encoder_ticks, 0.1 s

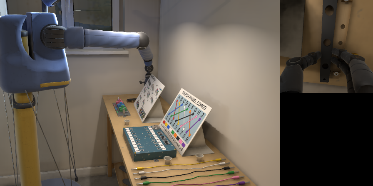R joints 89 6 -115 67 -66 9 72, 884 41 894, 0 -1 -100, 17 99 -1, 29, tips 0 -27 176, 15 25 178, -15 24 178. Torso joints 840. Base. Camera -225 -1920 1566, 45 85 -27, 89 -46 2
3062,2121,735,2811,1293,2145,2872,29,0,-27,176,15,25,178,-15,24,178,840,0,0,2048

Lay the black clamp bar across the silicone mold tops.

3062,2121,735,2811,1293,2145,2872,13,0,-3,166,15,7,171,-15,4,171,840,0,0,2048
